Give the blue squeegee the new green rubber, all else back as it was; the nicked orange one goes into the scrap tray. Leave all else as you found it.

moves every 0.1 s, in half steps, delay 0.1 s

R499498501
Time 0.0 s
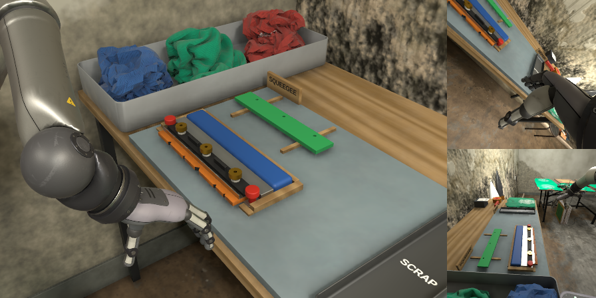C534 R478602352500600500590500543081t513490603i518589604m503590605r489590602e427535402

R499494501
R499482501e500484500
R499466501e500466500
R499448501e500450500
R499434501e497444500
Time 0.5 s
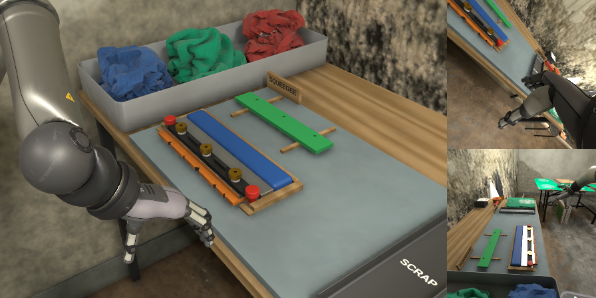C534 R478600352500600500590500543081t513490603i518589604m503590605r489590602e427533402

R499434501e499444501
R499436501e499444501
R499440501e500444500
R499444501e500444500
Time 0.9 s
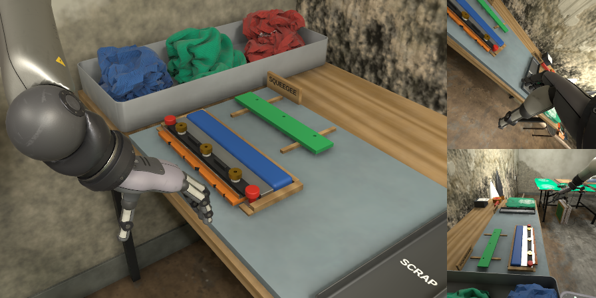C534 R478589352500600500590500543081t513490603i518589604m503590605r489590602e427524402

R499446501e501444499
R499444501e501444499
R499446501e501444499
R499452501e503446497
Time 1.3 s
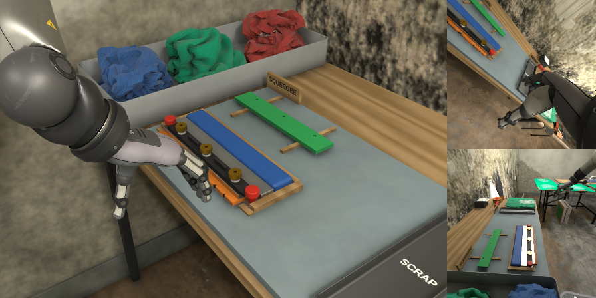C534 R478580352500600500590500543081t513490603i518589604m503590605r489590602e427515402

R499468501e504458498
hold
hold
hold
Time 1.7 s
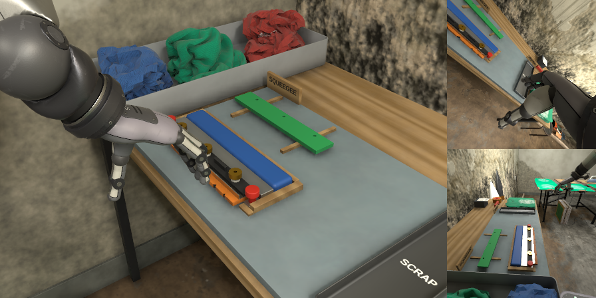C534 R478574352500600500590500543081t513490603i518589604m503590605r489590602e428508402

hold
B501499501
B504490507
B509475518
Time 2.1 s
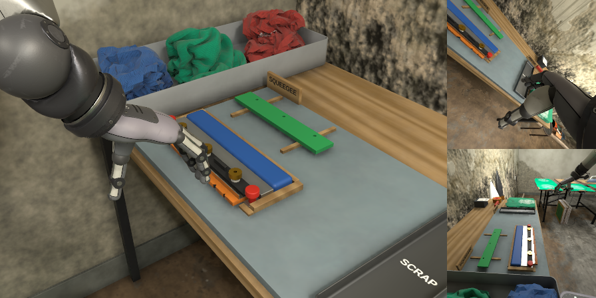C534 R479574352500600500590500543081t513490603i518589604m503590605r489590602e428507402

B514461528
B517453534
B518452535
B516458531
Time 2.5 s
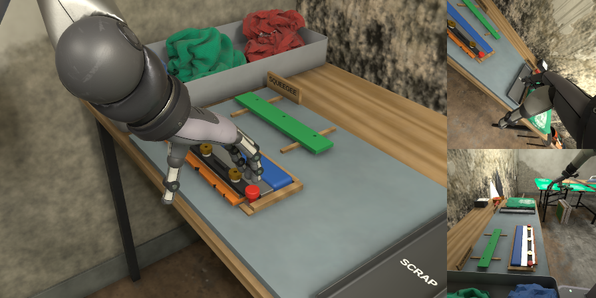C534 R497575350500600500586500551081t513490603i518589604m503590605r489590602e439507397

B511470522
R492494509 B505486510
hold
hold
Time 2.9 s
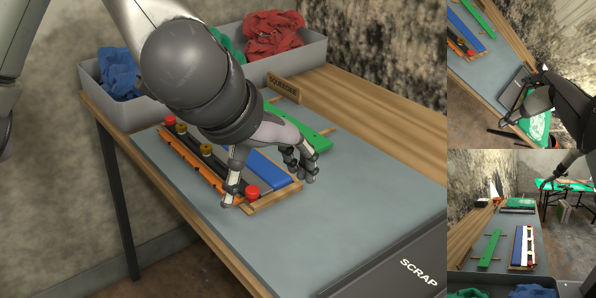C534 R509575350499600500583500555081t513490603i518589604m503590605r489590602e450507393

hold
hold
hold
hold
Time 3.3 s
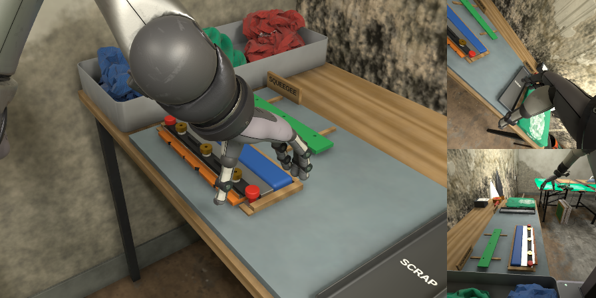C534 R508574350500600500583500555081t513490603i518589604m503590605r489590602e450507393

hold
hold
Rr500499500
R500500500i501500500r500485501
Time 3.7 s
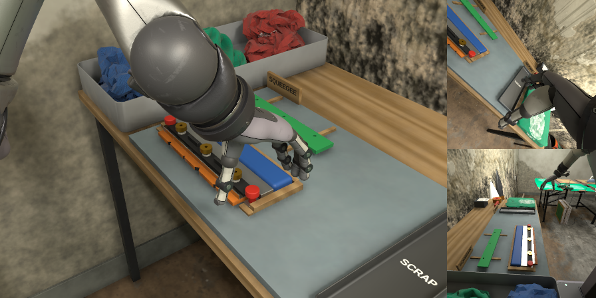C534 R508574351500600500583500555081t513490603i518589604m503590605r489590602e450507393

Ri502500500m501500500r501459492
Rm502500500r502447467
Rr502461457
Rr502483465
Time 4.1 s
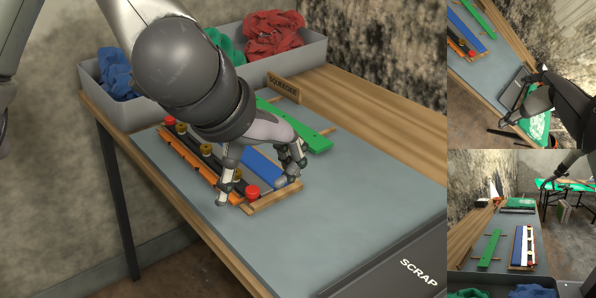C534 R508575350500600500583500555081t513490603i520589604m505590605r490541584e450507392

Rr501497484
Rr500499494
Rr500500495
R500500506501498499500
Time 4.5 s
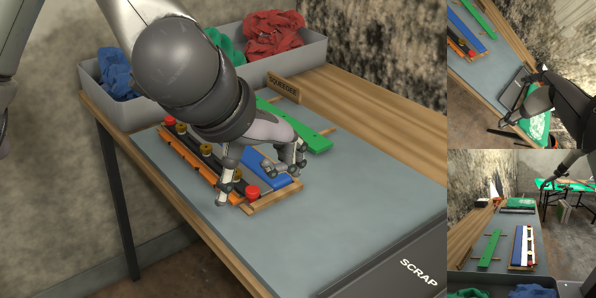C534 R508575350500600500583500555081t513489603i520589604m505590605r492533558e450507392

R503502517503494497500
R509508534507488496500
R515514553511482491500e506506506
R522520576518474487500e509510508
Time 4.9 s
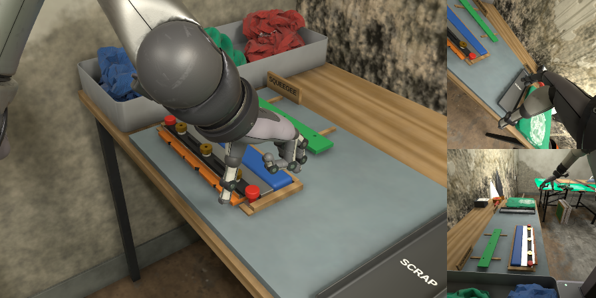C534 R509575353501600503581498558081t513489603i520589604m505590605r492534555e450507392

R525526598522468483500e512512511
R527530620528464477500e512512511
R523532638533460471500e513514512
R519530654539458465500e514516514
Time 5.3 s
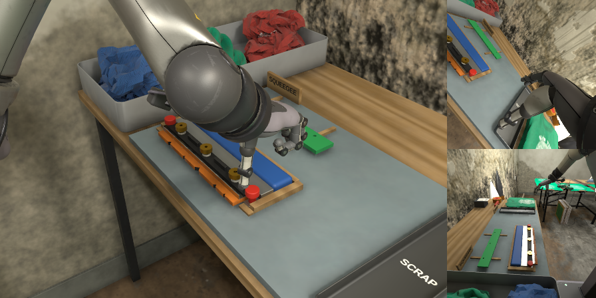C534 R513580370510598516568482571081t513489603i520589604m505590605r492534555e452509394

R514526668543458461500e515518517
R505522677547460457500e516520518
R496518681550468451500e515522519
R490510678554476446500e516524521
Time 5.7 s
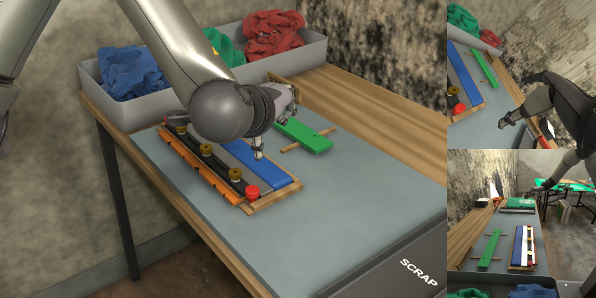C534 R516584398523588542544452576081t513489603i520589604m505590605r492534555e454512397

R487504673555490445500e517526519
R489500661554504446500e519526518
R496498646551520452500e520528517
R504498629547536462500e522528515
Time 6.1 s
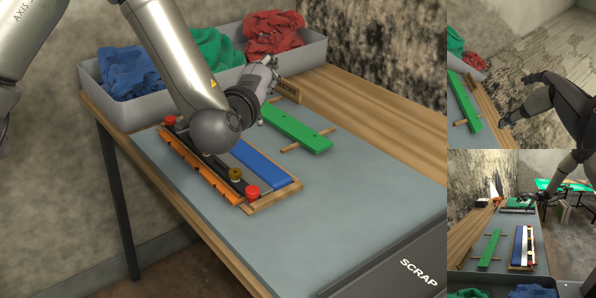C534 R516584426543561567520421559081t513489603i520589604m505590605r492534555e456516401

R512498611542548474500e521528512
R515504594538560486500e521528509
R514510577533566501500e520528508
R508518563529570514500e519526507
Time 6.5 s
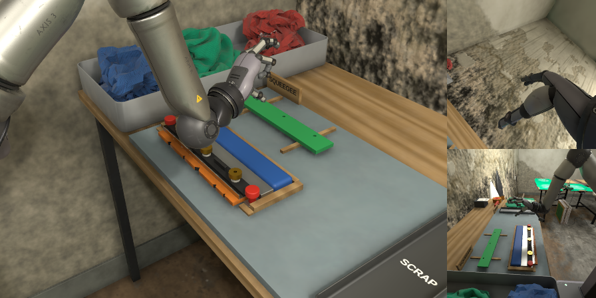C534 R519584444568537563520407533081t513489603i520589604m505590605r492534555e460520403

R501524551523572525500e519526507
R491532541521572536500e516524507
R480538533518570545500e516524507
R467544526515566553500e513522507
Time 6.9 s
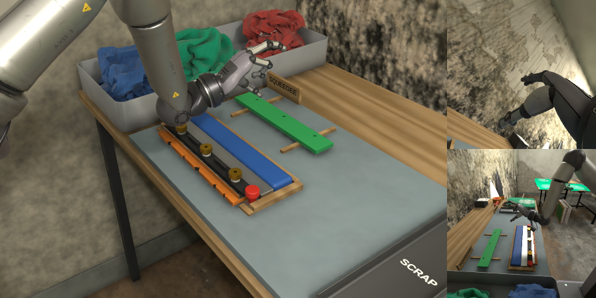C534 R520588452584540538540409508081t513489603i520589604m505590605r492534555e463525404

R454548522513562559500e511520505
R440550520510556565500e510520507
R427550519507550568500e510518504
R416548519506544569500
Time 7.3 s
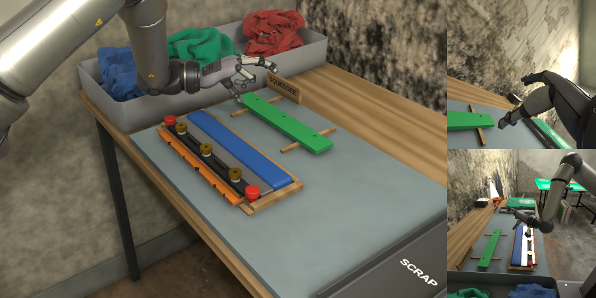C534 R512597455575565513566427483081t513489603i520589604m505590605r492534555e465528405

R406542521504538571500
R401536522502532571500
R399526522502526568500
R401518522501520565500
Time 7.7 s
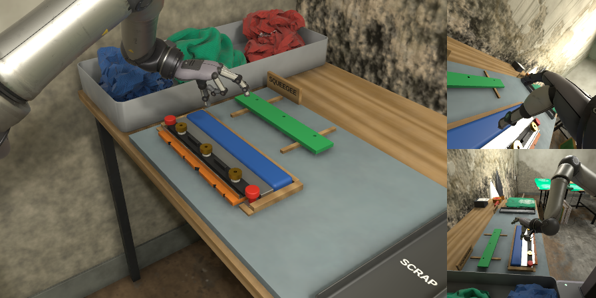C534 R497604458546589501584457465081t513489603i520589604m505590605r492534555e466531406

R407510522501514559500
R416506522503510552500
R427500519502508544500
R439496514501506534500
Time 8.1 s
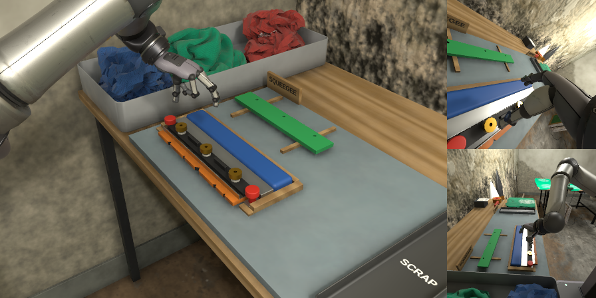C534 R481607461515599500590486458081t513489603i520589604m505590605r492534555e467533406

R455496509501504525500
R472496506500502517500
hold
hold
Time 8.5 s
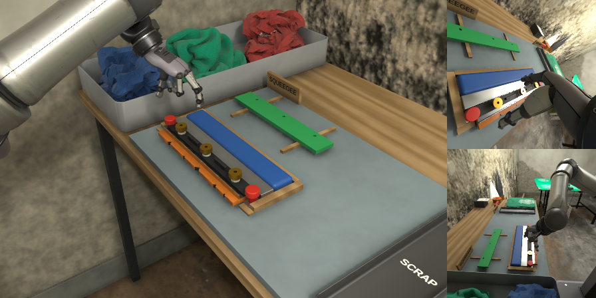C534 R474606463501600500590499456081t513489603i520589604m505590605r492534555e468534406

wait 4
R497498500
hold
hold
R497516500500502500500t500505501i500492501m500495500
R499536501500506500500t500512501i500485501m500488500
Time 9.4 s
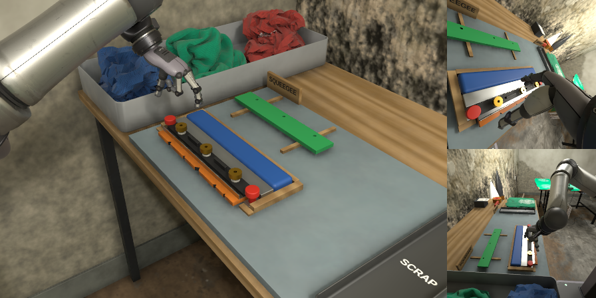C534 R473606463500600500590500455081t513490603i520589604m505590605r492534555e468534406

R500558503500508500500m500488500
R500566503500510500500t500513500i500489500m500488500
R499558501500508500500t500512500i500489500m500488500
R499544501t500513500i500490500m500488500
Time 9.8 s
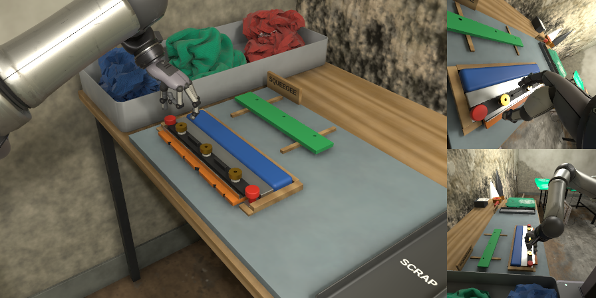C534 R473615463500600500587500452058t513504604i520572605m505575605r492534555e468538409

Rt500506500i500495500m500493500
Rt500504500i500497500m500495500
Rt500499500i500499500m500499500
R499500499t501512498i500493499m500494498r500500499
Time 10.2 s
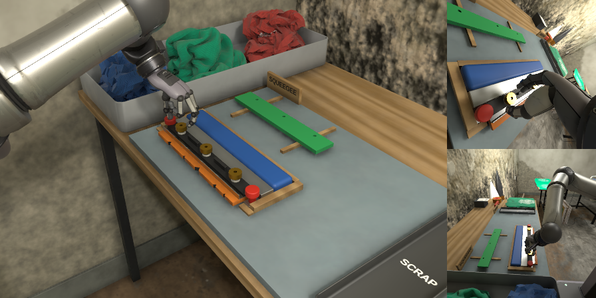C534 R473619464500600500587500450040t513512604i520565605m505566605r492534555e468541410

R499500499499502499500t500502500i500499500m500498500r499500500
Rt501513498i500493499m500493499r500500499
Rt499497501i500503500m500501501r500500501
R497500500500500500500
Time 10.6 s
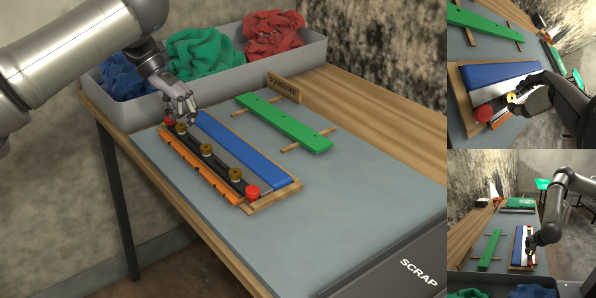C534 R473620464500600500586500450027t513520604i520560605m505561605r491534555e468541411

hold
hold
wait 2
R499508501500516500500
R499518501501532499500t500505500i500497500m500496500
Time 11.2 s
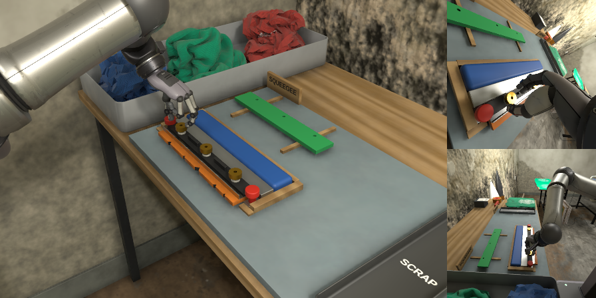C534 R473620464500600500586500450035t512516605i520564605m505563605r492534556e468541411

R499524501501544499500t500506500i500496500m500495500
R499522501500544500500t500506500m500495500
R500516500500532500500t500506500i500496501m500495500
R499510499500518500500t500505500i500496501m500495500
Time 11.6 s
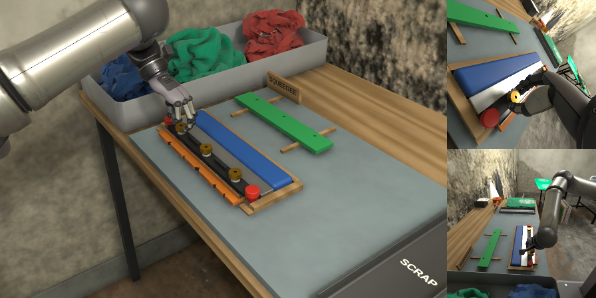C534 R473623464500600500575500434027t513521605i520560605m505559605r492534556e467545414

R499506499t500500499i500495500m500495500
Ri500493500m500499500
Ri500493500
Rt501513497i500495498m500495498r500500499
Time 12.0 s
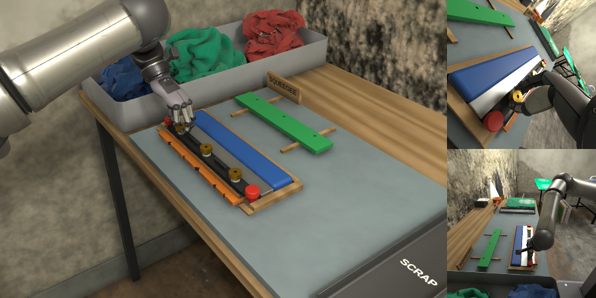C534 R473624464500600500569500428022t512521604i520556606m505555606r492534556e467547415

Rt502523494i499492497m500490496r500500497
Rt503524492i498491496m500490496
hold
R500498500500498500500t502521493i498490497m499489496r500500498
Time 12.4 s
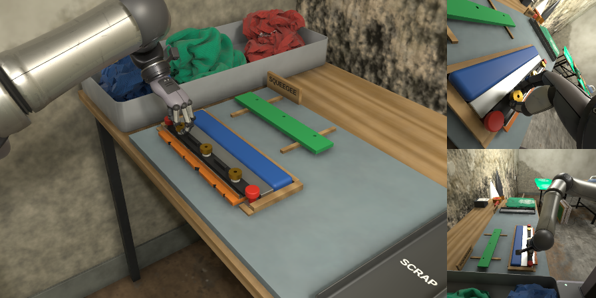C534 R473625464500600500569500428018t512524604i520555605m505555605r492534553e467547415

R500498500500480500500r500500498
R500498500500456500500r500500498
R500500500500428500500
R500500500501408499500r500500498
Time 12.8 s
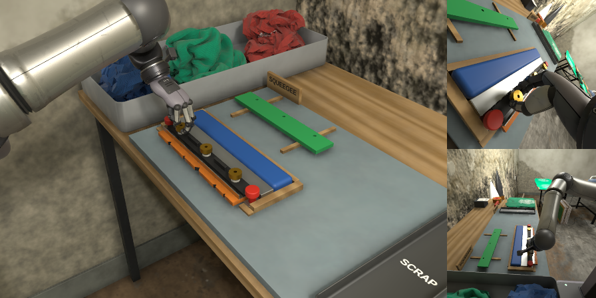C534 R473625464500600500576500435018t513524604i520555605m504554605r492534551e468546414

R500498500501390499500t502525491i498488496m500489495r500500498
R500500500500380500500t503527489i498487495m500487494
R500500500500374500500t503530487i498485495m500486494r500501498
R500498500500380500500
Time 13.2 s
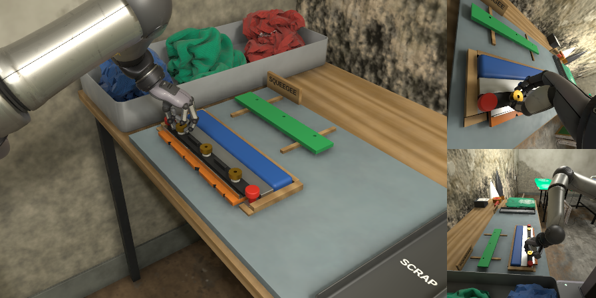C534 R473625464500600500599500485018t513524604i519554605m504554605r492534549e470540407

R499498501500412500500i498486495
Rr500501499
hold
Rt501527488i499487495m501488494r500501499
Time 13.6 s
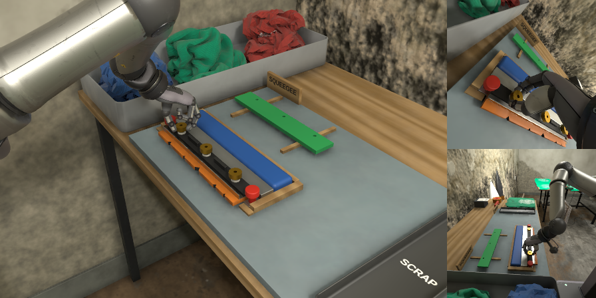C534 R473624464500600500592500538017t513524604i519554605m504553605r492535548e474536397

Rt502530487i499486495m500487494
hold
Rt501516495i499493498m500493497
R501498501501498499500t501500500i499500500m501500500
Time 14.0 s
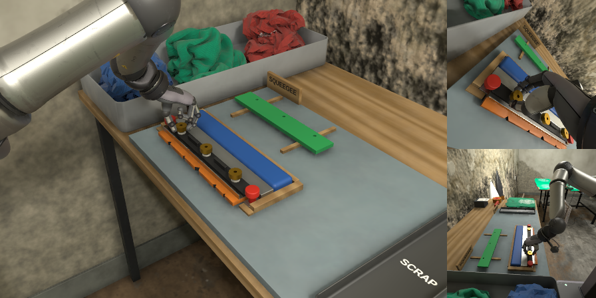C534 R473624464500600500592500540017t513524604i520554605m504553605r492536547e474536397

Rt501498500i499502500m501501500
R506498503t500498500i499503500m500503500
R507498504t500498500i499504500m500504500
R509498505t500494500i500508500m500508500r500499502
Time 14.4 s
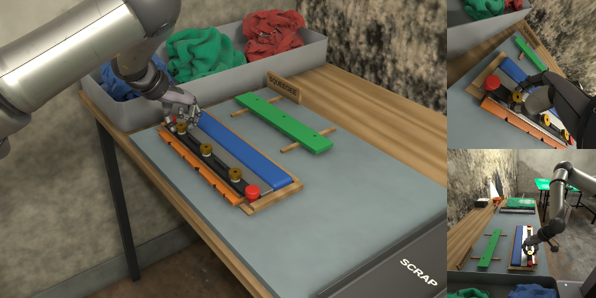C534 R474624464500600501591500541024t513520605i519556605m505556605r492536547e474536396

R511500505t500492499i500509500m500509500r500498505
R511500505t499493499r500498507
R514500503i501503500
R518502495r500500504
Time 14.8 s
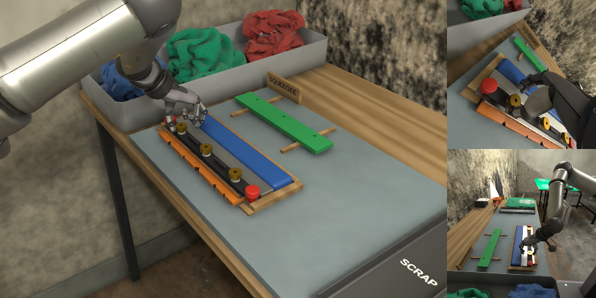C534 R476624465500600501591500541042t513511604i519565605m505565605r492534552e474536396

R524504492500498500500
R530502495t499503500
R531502502t498506500r500500501
R530500512t499509500
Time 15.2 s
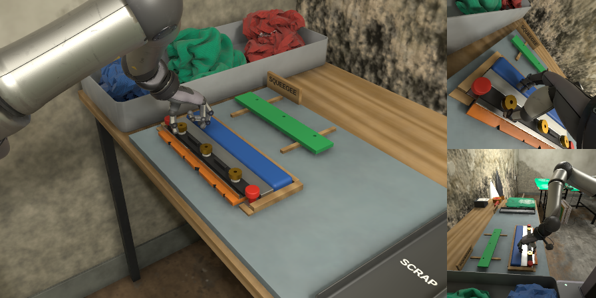C534 R479625464500600501591500542049t512504604i520565605m505565605r492534555e475537395

R523500522t501512500
R513500529500498500500t504513501
R501500531t507513501
R486498529t507509500
